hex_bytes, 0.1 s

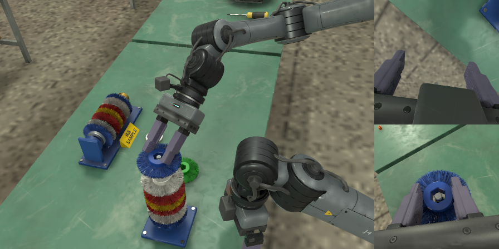R -99 572 541, -52 60 -61, -76 0 65, 44. L 61 661 391, -12 99 -3, -23 0 97, 94. Base. Camera 850, -4 67 74, 100 6 0

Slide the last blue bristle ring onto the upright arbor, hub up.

7C78028317FF7F3801A6A800800800800800800000800800800
